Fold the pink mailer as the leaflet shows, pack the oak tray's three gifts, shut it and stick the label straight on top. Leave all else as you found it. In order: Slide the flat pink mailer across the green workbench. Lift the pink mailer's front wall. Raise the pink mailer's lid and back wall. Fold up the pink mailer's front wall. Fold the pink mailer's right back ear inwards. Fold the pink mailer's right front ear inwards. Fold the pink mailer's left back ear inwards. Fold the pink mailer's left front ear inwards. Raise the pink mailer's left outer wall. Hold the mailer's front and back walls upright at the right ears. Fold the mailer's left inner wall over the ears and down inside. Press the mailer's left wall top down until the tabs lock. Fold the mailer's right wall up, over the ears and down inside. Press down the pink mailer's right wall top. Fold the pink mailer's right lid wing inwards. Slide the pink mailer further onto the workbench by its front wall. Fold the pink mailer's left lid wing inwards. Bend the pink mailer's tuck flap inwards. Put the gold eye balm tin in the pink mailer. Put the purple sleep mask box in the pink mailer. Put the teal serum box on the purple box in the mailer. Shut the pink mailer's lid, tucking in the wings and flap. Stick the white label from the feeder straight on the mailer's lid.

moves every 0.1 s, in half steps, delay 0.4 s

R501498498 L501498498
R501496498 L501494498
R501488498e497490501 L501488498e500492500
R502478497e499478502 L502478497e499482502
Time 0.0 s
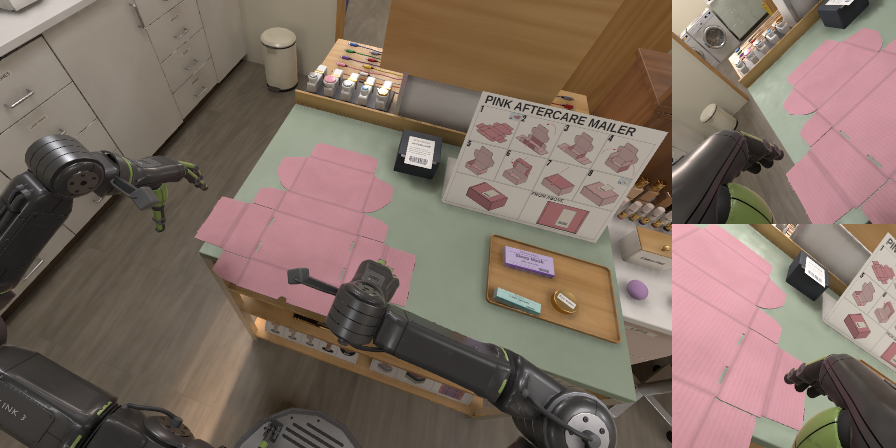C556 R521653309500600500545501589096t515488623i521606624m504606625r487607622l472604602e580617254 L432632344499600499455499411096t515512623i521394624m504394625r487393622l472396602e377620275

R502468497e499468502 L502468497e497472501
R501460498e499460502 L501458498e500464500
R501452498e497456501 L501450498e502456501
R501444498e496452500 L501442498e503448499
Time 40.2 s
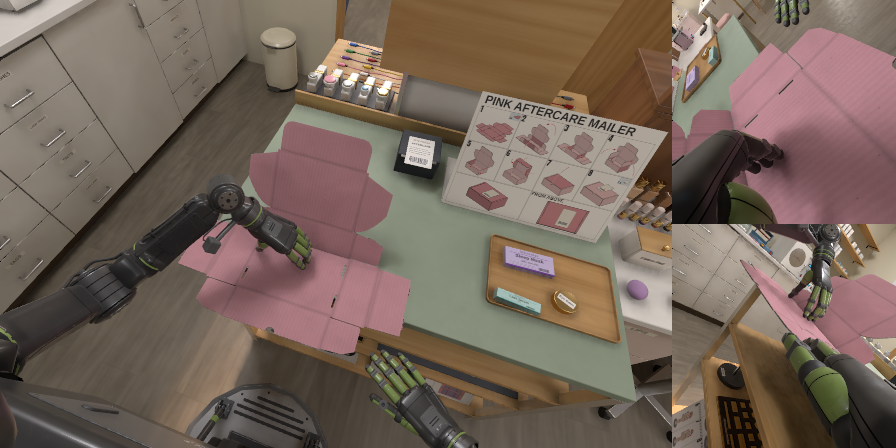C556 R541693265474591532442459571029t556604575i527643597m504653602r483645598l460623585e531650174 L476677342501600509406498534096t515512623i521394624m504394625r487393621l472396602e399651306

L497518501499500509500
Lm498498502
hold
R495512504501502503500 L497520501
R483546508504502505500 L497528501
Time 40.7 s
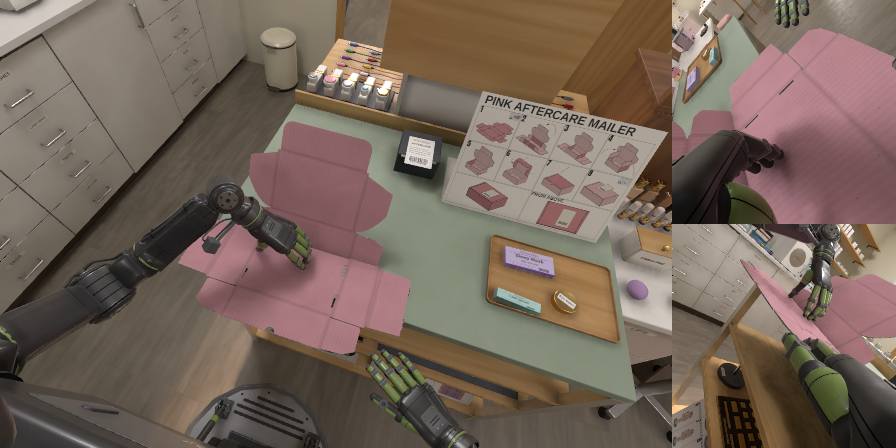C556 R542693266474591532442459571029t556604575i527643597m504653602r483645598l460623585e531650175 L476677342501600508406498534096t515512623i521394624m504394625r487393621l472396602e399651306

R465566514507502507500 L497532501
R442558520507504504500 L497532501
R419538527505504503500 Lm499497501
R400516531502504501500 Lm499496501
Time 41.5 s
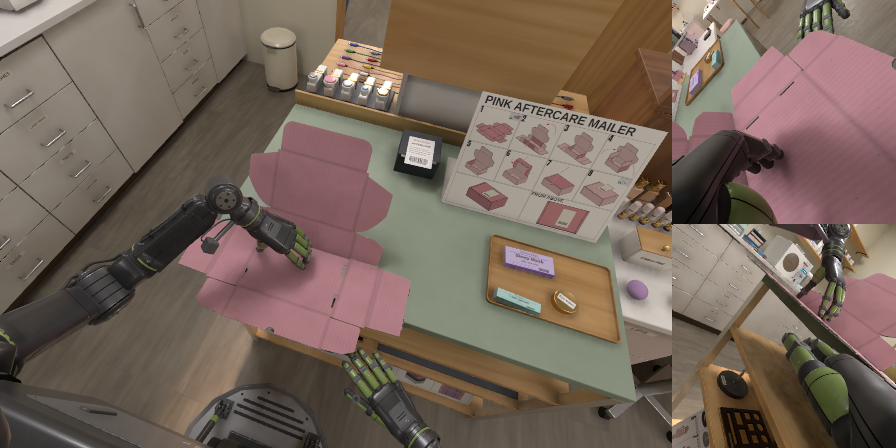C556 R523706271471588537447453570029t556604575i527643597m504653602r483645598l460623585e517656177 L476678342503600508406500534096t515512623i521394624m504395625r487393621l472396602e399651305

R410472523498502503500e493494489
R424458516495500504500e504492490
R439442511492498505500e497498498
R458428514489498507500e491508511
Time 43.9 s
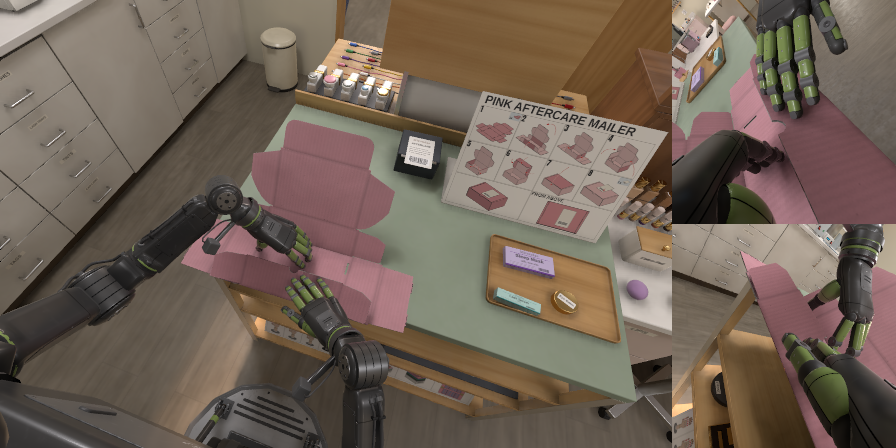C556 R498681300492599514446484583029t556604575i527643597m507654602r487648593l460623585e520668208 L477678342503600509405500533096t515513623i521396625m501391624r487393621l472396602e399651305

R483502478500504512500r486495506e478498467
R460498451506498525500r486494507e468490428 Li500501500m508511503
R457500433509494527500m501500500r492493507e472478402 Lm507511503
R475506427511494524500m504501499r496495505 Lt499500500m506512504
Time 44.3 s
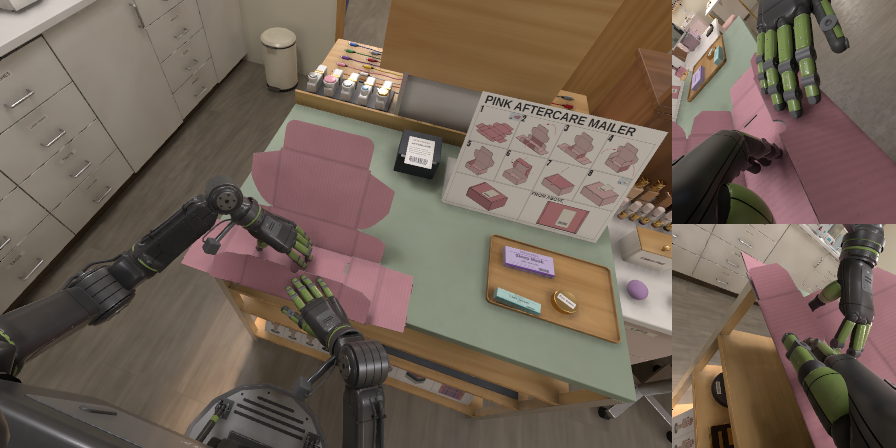C556 R498681300492599514445484582029t556604575i527643597m504653602r485647594l460623585e520668208 L477678342503600509405500532096t515513623i521393624m503391624r487393621l472396602e399651305

R525508433506492513500m504501499r499496504 L492528490
R574502443500490500500m503500500r503501500e567460443 Li500501501
R610496453497488489500r508503497e586458464 Lm505513503
R625492459495486485500r508504497e591454475
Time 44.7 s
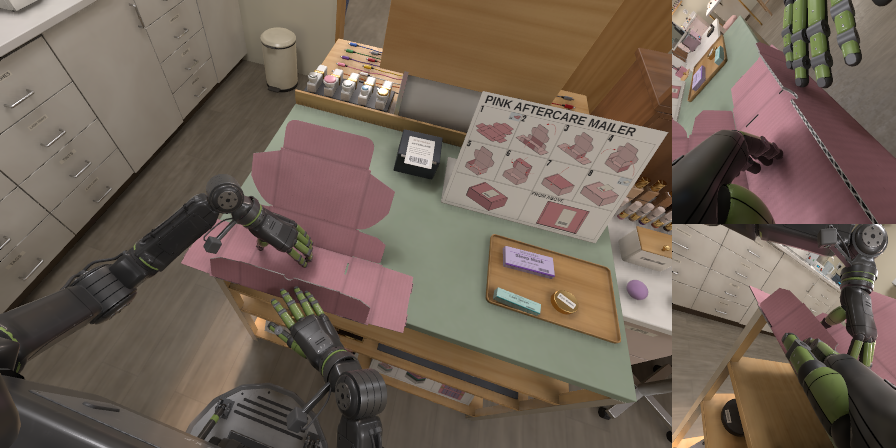C556 R489680288474594522447468578029t556604575i527643597m501653602r471641601l460623585e515663189 L477678343503600509405500532096t515512623i521394624m505391624r487393621l472396602e399651305

R631488462495484482500r508501499e589450483
R621488465495486482500r505500500e574454488 Lm505513503
R575492479496492488500r502502497 Lm505513504
R529496492
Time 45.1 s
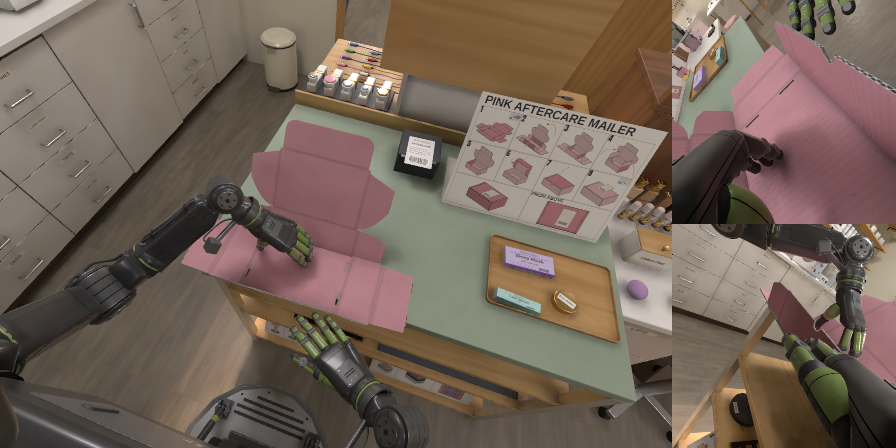C556 R510680277477595520439470573029t556604575i527643597m504653602r478641602l460623585e532654179 L477678343504600509405501532096t515512623i521394624m505392625r487393621l472396602e399651305

hold
R499500502
hold
hold
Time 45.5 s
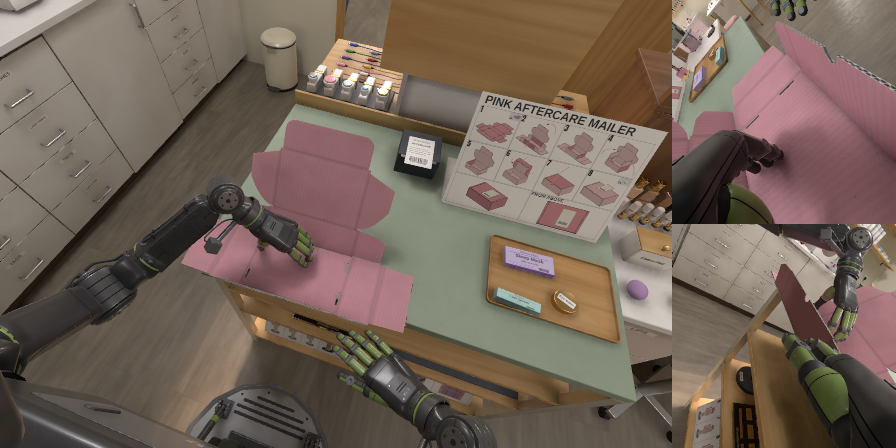C556 R527678272484597516432477570029t556604575i527643597m504653602r482644599l460623585e542647178 L478678342504600509405501532096t515512623i521395624m504394625r487393621l472396602e399651305

R497500501 Lm504513503
hold
R497500501
R499500502
Lm505513502
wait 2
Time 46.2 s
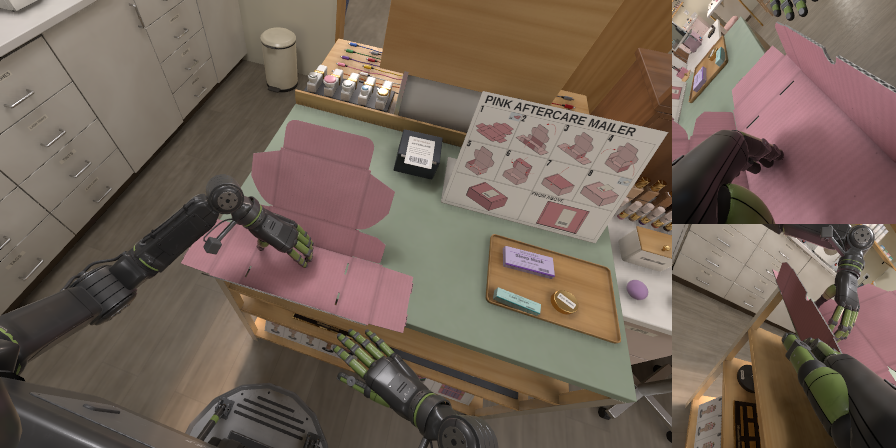C556 R527678272484597516432477570029t556604575i527643597m504653602r482644598l460623585e542647177 L477678342504600509405501532096t515512623i521395624m504393626r487393621l472396602e399651305

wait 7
Lm505513503
hold
hold
Lm505513504
hold
hold
hold
Lm505513503
hold
hold
hold
hold
hold
Lm505513502
R503496502498498499500
R543474506494490491500
R590448512486480482500
R607438532481474478500
R599446553482474477500 Lm506513503
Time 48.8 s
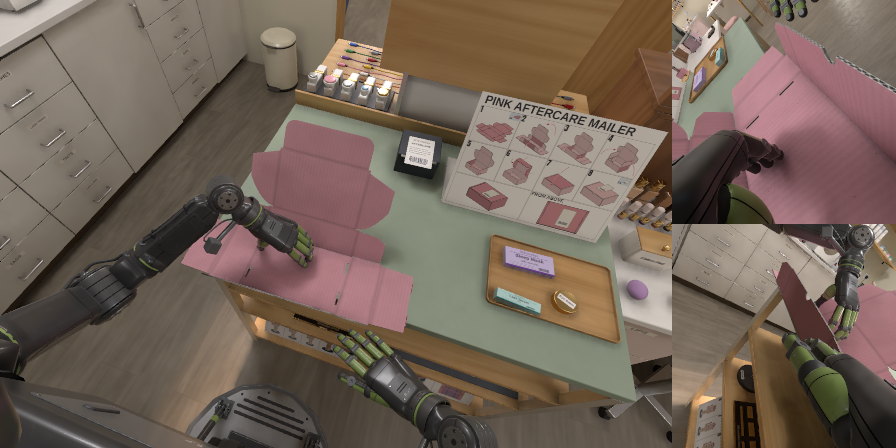C556 R527678272484597516432477570029t556604575i527643597m504653602r482644598l460623585e542647178 L478678342504600509405501532096t515512623i521395624m504394625r487393621l472396602e399651305

R579460566485480479500
R560472573488484481500e567442597
R552480575490486482500
R549482580492486483500
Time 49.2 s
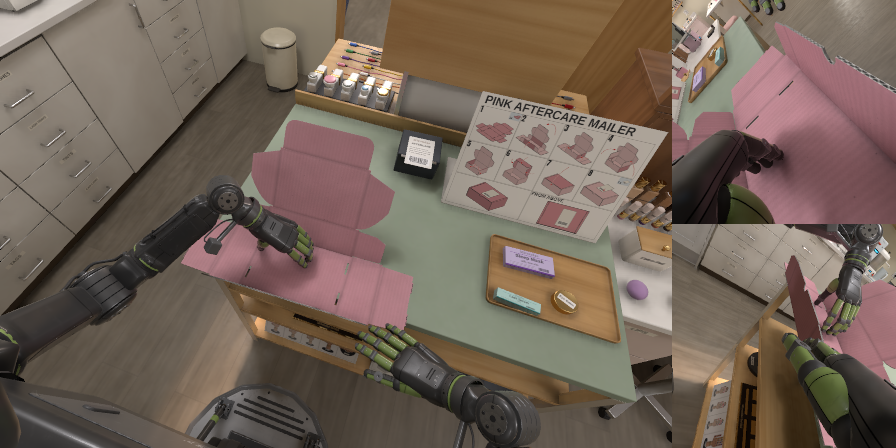C556 R546669276495600504420493560029t556604575i527643597m504653602r482644598l460623585e565636193 L478678342504600509405501532096t515512623i521395624m504394625r487393621l472396602e399651305

R543486589492486486500
R540490601494484487500
R533498616496484488500
R527508626497484489500 Lm505512504
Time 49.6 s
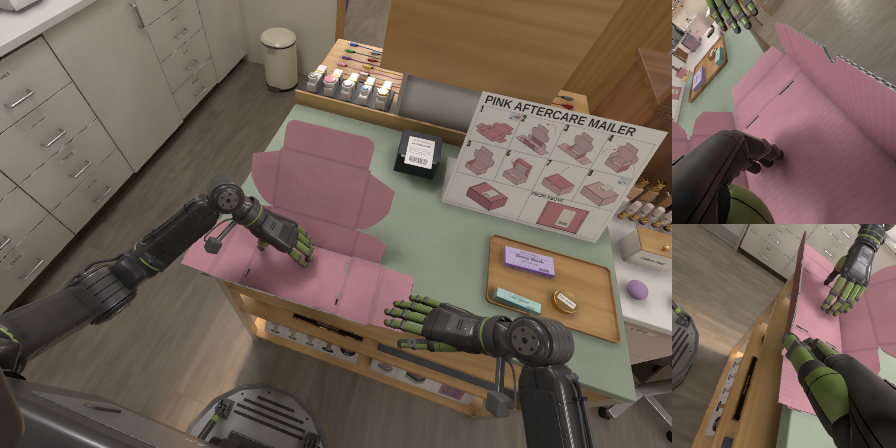C556 R560664291509599495413510549029t556604575i527643597m504653602r482644598l460623585e575628216 L478678343504600509405501532096t515512623i521395624m504393625r487393621l472396602e399651305

R516516624498484492500 Lm504512504
R507524616502484494500
R494530600503488495500
R479534582502490497500 Lm504513503
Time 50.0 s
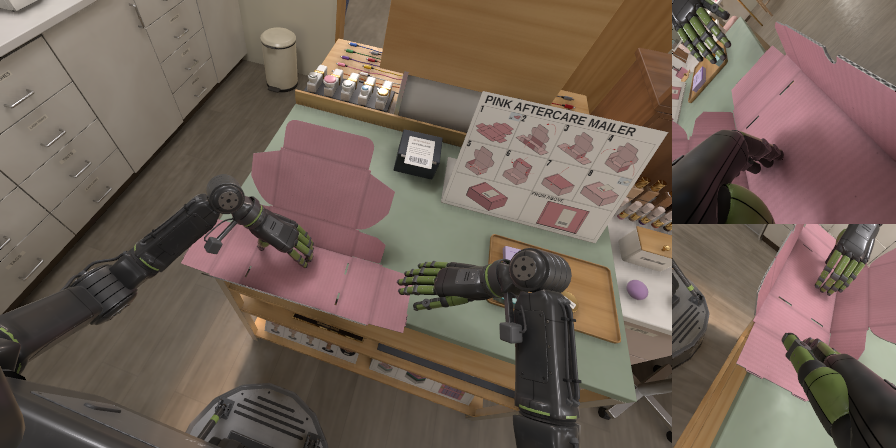C556 R569663313518598491410520538029t556604575i527643597m504653602r482644598l460623585e571627245 L478678343504600509405501532096t515512623i521395624m505394625r487393621l472396602e399651305

R463538562502492497500
R455540545
R456530522503496499500
R461516502
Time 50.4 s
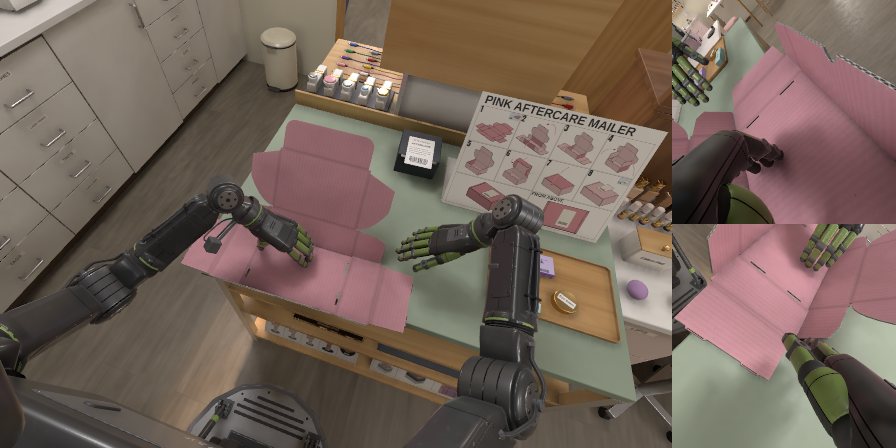C556 R571669336522597492407524528029t556604575i527643597m504653602r482644598l460623585e560621269 L477678343504600509405501532096t515512623i521395624m505393625r487393621l472396602e399651305

R468496475502500501500
R469480455502506501500 Lm503513503
R464470442500510500500
R452468437500516500500
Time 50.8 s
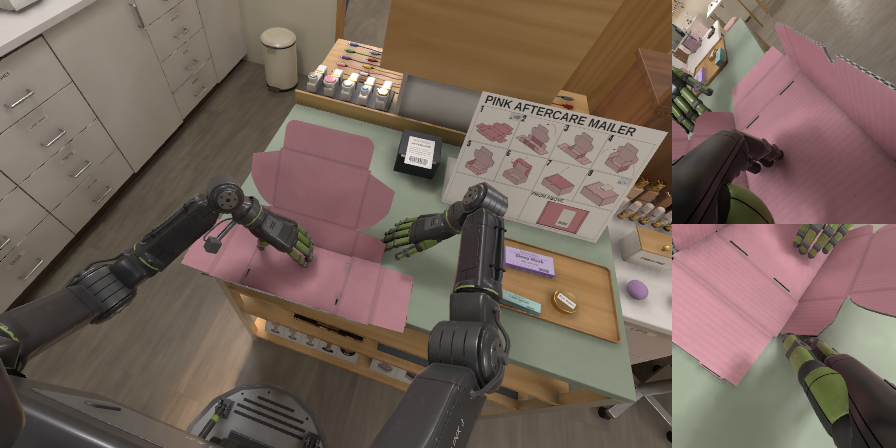C556 R562676344523597493406524525029t556604575i527643597m504653602r482644598l460623585e554622274 L478678343504600509405501533096t515512623i521395624m505393625r487393621l472396602e399651305

R440468438500524500500i501501499
R426470444499530502500
R416476457499540502500
R409484468499546502500
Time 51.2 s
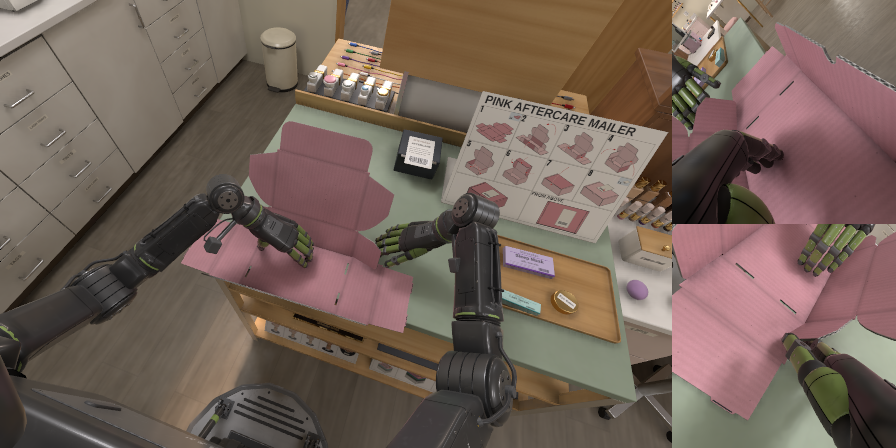C556 R555672334523597493408525530029t556604575i526643597m504653602r482644598l460623585e561631260 L478678342504600509405501533096t515512623i521395624m504394625r487393621l472396602e399651305

R409498487501546503500m501502498
R412512504501540503500m501503497
R422526519499528502500
R436532526499516502500m501502498
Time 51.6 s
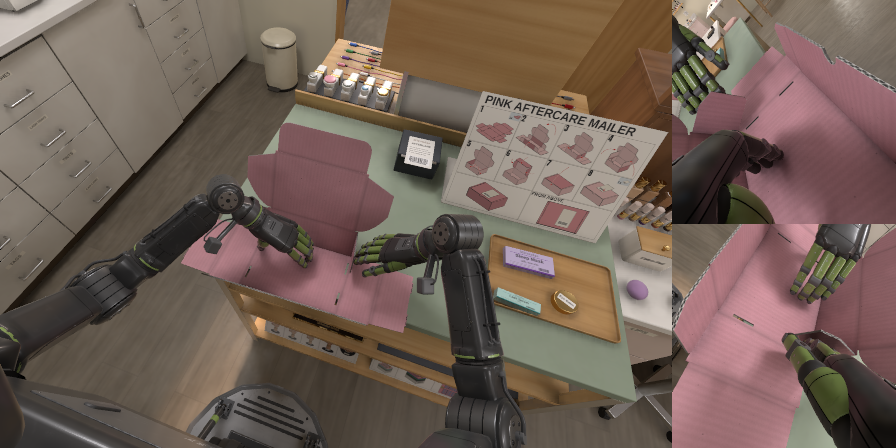C556 R540667323521597487419525553029t556604575i527644597m503651604r482644598l460623585e561638250 L478678342504600509405501533096t515512623i521395624m504394625r487393621l472396602e399651305

R462522519m501501498 Lm505513502
R487508506500502500500m500499500
Rm499499501r500501499
R501498498
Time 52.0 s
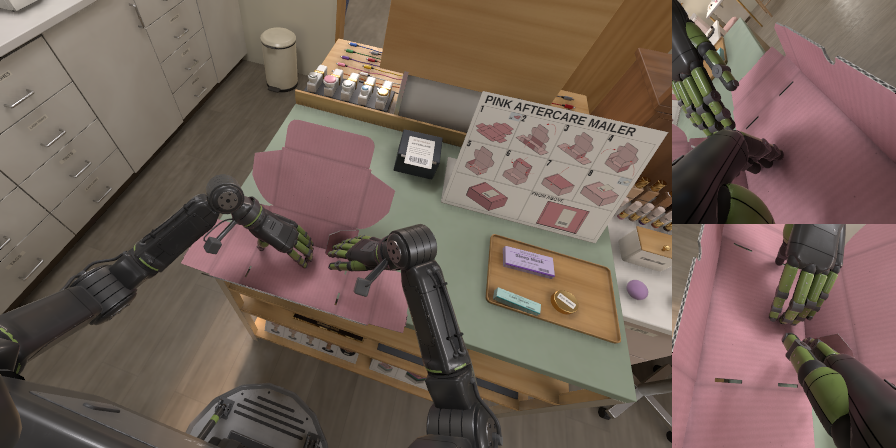C556 R522671325516597482435524572030t556604575i527644596m504654601r482644598l460623585e554644253 L478678342504600509405501533096t515512623i521395624m504394625r487393621l472396602e399651305

Lt501500500
Lm505513503
Li500499500m505513504
R498496499
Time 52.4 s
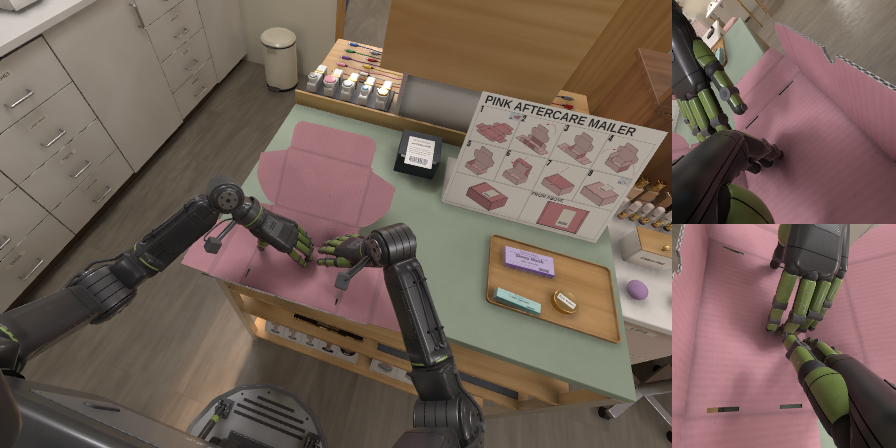C556 R519673326516597482436524573030t556604575i527644596m504654601r483645597l460623585e553645253 L478678342504600509405501533096t515512623i521395624m504393625r487393621l472396602e399651305

Rr499500500
R500498500
Li500499500
hold
R502498497
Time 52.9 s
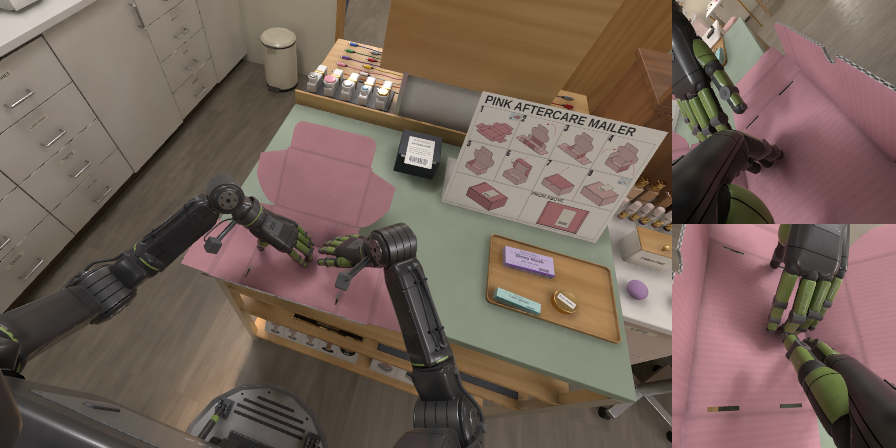C556 R519672326516597482436524573030t556604575i527644596m504654602r483645597l460623585e553645253 L477678343504600509405501533096t515512623i521395624m504393625r487393621l472396602e399651305

R522496464500494500500
R551492426500486500500 Lm504514503
R575490408502484501500
R589492412503486502500 Lt499500500
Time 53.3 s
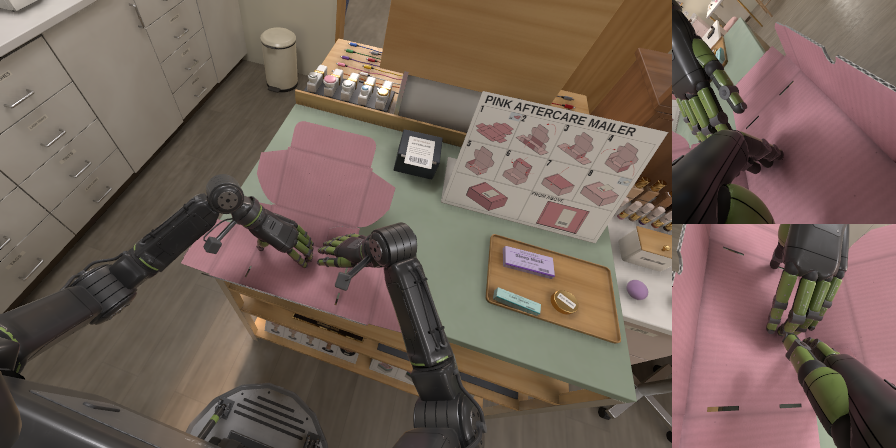C556 R519672326516597482436524573030t556604575i527644596m504654602r483645597l460623585e553645253 L477678343504600509405501533096t516512623i521394624m504393625r487393621l472396602e399651305

R593496417504494505500
R587498418506502509500r501500500
R566502418508508510500e537452377
R538506420506512509500e526448384
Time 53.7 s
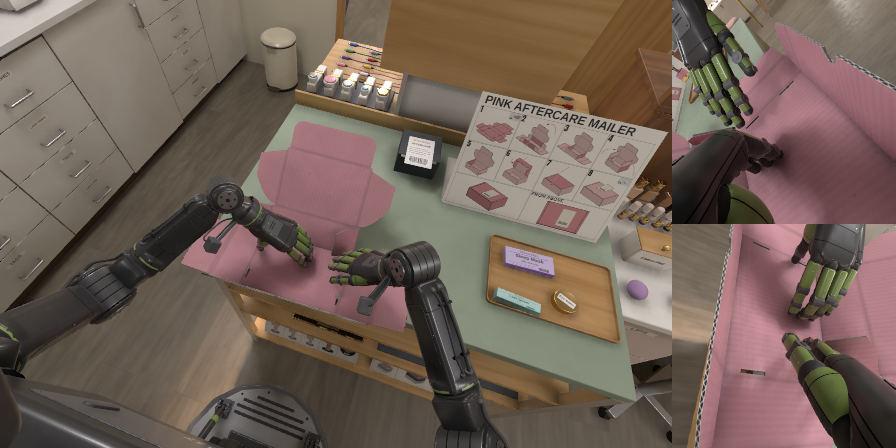C556 R531671311517597485429522567030t556604575i527644596m504654602r482645597l460623585e564642235 L478678342504600509405501533096t516512623i521394624m504393625r487393621l472396602e399651305

R523508422505514508500e513450393
R506508423503516511500e496464398
R486512420500520514500e465502402
R476516418498522515500e444524405
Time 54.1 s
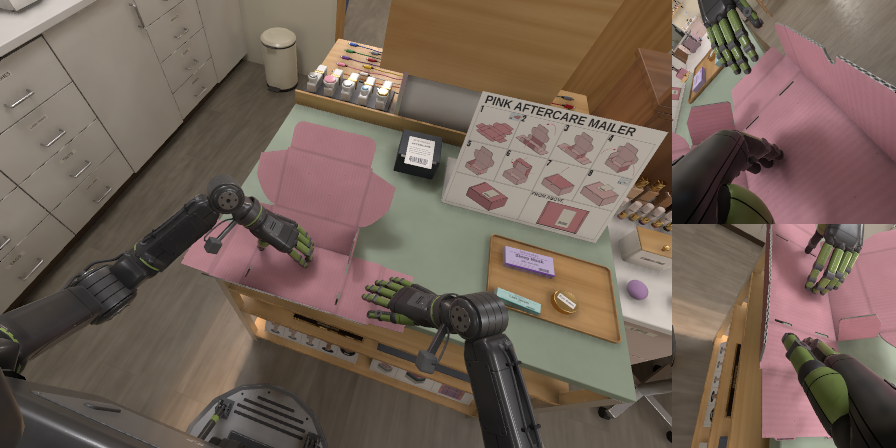C556 R548671294510599490430514570030t556604575i527644596m504654602r483645597l460623585e572632209 L478678342504600509405501533096t515512623i521394624m504394625r487393621l472396602e399651305

R457518426494522513500
R437518442491520514500
R425516472493516512500
R425514502496510507500
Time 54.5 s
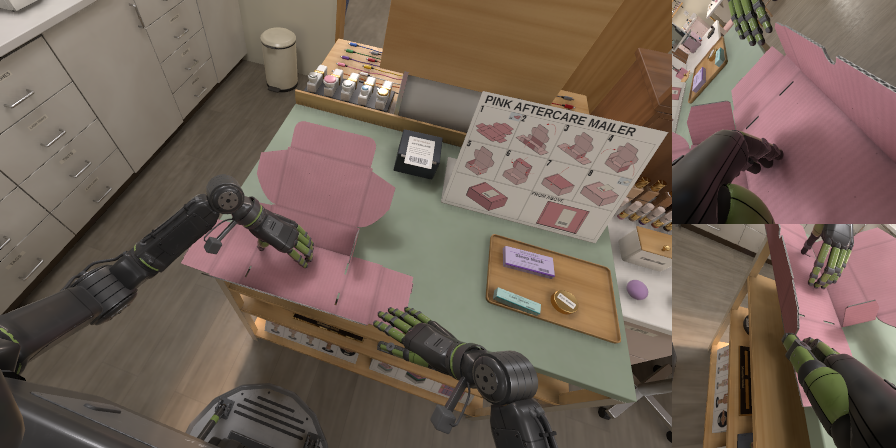C556 R547673277499600492439506579030t556604575i527644596m504654602r483645597l460623585e566630187 L478678342504600509405501532096t515512623i521394624m504394625r487393621l472396602e399651305

R441506526497506501500
R463498540 Lm505513503
R490488553495500497500e523522569
R514482561492496495500e530516587
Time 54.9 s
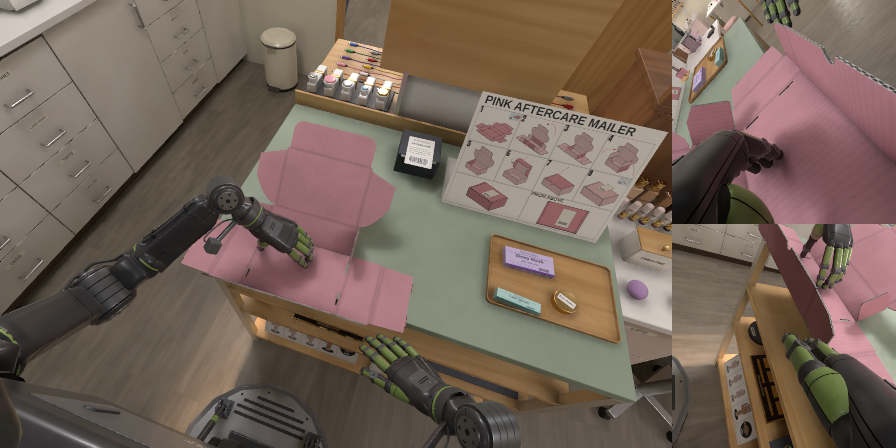C556 R534677267489599489450504586030t556604575i527644596m504654602r483645597l460623585e558635180 L477678342504600509405501532096t515512623i521394624m503393625r487393621l472396602e399651305

R528476572487490494500r499500500e537508606 Lm506513503
R531474579484484495500e532506622
R522474585483476497500e516510636
R507474587481470500500e501510645
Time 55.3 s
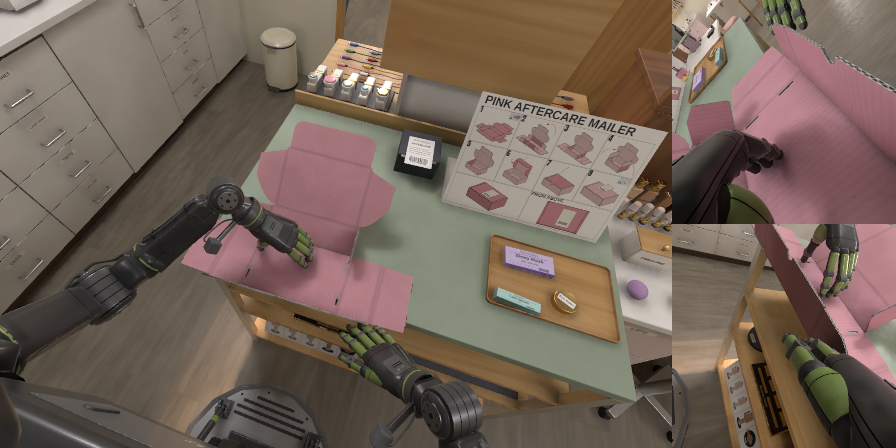C556 R528676276491599486451508587030t556604575i527644596m504654602r483645598l460623585e563639194 L477678342504600509405501532096t515512623i521394624m503393625r487393621l472396602e399651305

R488476582483464501500m499502498e489506642
R475480574486458500500i499500500m500502497e476500632
R461488554491454499500m500500499e473494606
R451494533494456498500m500499500e485482576
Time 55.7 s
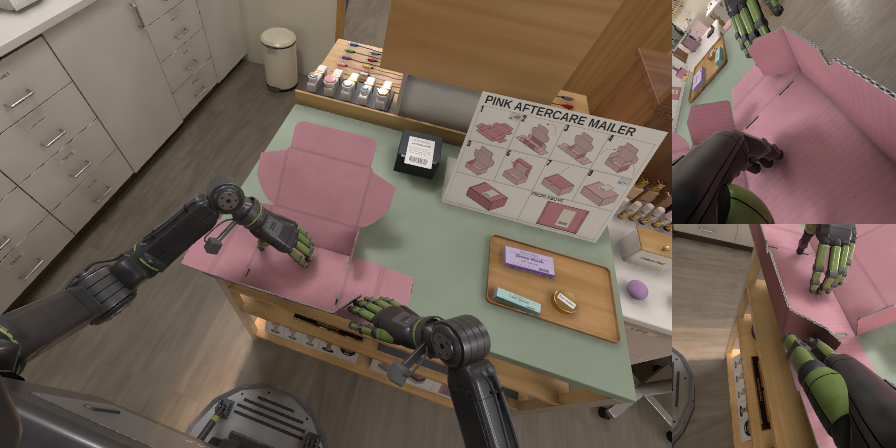C556 R534672292497596473439520577029t556604575i527644596m505652604r482645597l460623585e567641223 L478678342504600509405501532096t515512623i521394624m504394625r487393621l472396602e399651305

R445502505494466498500m500500501e497480546
R445506486492478497500i501501499e494492525 Lm504513504
R461506483
R484502492498496499500i501501499m501500500
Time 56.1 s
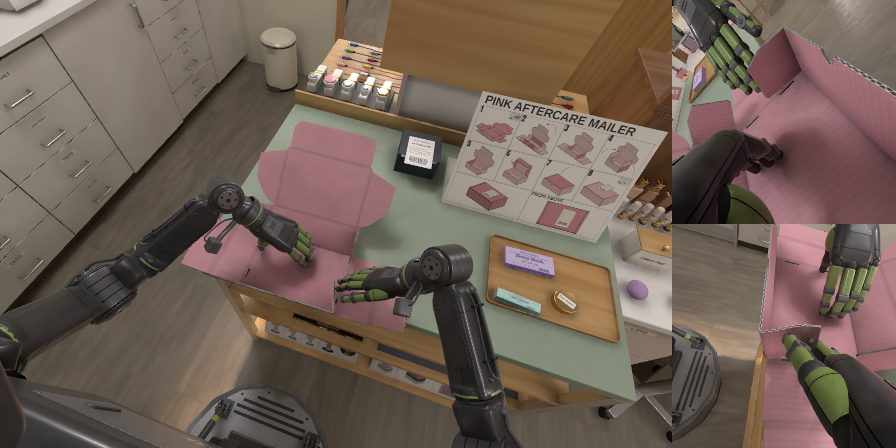C556 R529669306508593464418527551029t556604575i526643598m504653601r482645597l460623585e562639246 L478678343504600509405501533096t515512623i521394624m505394625r487393621l472396602e399651305

Rm500501498
Ri501500500
R498498499m500499500
R500498500m500499501 Lm504513502
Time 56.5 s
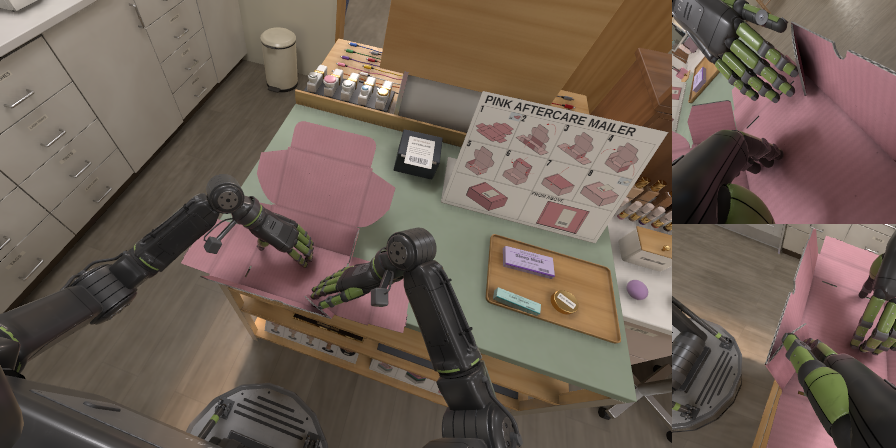C556 R520670304514591461412530538030t556604575i526644597m504654602r482645597l460623585e561638249 L477678343504600509405501532096t515512623i521394624m505393626r487393621l472396602e399651305

R536496511510502504500i501500500
R581496525522502507500
R611502518531502508500
R619506499535500508500
